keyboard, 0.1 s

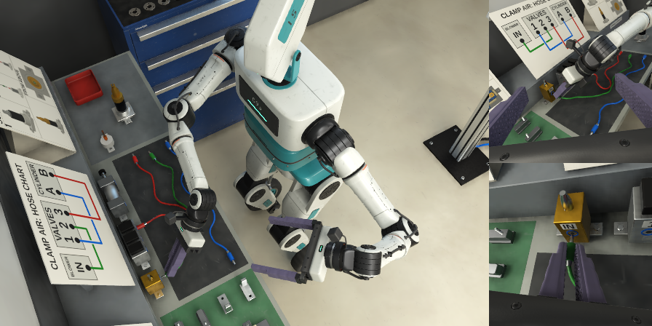R -257 1413 474, -43 72 -55, -45 36 82, 12. L 26 1168 460, -90 32 30, 34 5 94, 128. Base. Camera 1463, -2 86 51, 100 2 0

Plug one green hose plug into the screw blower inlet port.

R> a3 s1 x12
